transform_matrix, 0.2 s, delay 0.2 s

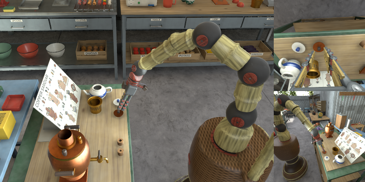R 603 -236 93, 35 7 -93, -16 99 1, 34. Camera 458 771 1072, 4 -76 -65, -100 -8 3
matrix: -0.923 -0.160 0.349 0.603 -0.145 0.987 0.069 -0.236 -0.355 0.013 -0.935 0.093; gripper: 0.034

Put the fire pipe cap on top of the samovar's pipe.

matrix: -0.923 -0.160 0.349 0.611 -0.145 0.987 0.069 -0.236 -0.355 0.013 -0.935 0.067
